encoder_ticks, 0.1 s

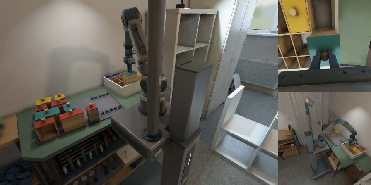R joints 11 32 -20 98 13 52 57, 535 -225 205, 0 -1 -100, -100 3 0, 19. Torso joints 611. Base. Camera -382 501 617, 65 -59 -48, -68 -74 -2
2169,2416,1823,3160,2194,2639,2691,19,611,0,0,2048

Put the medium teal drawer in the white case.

2173,2434,1829,3170,2202,2612,2684,0,611,0,0,2048
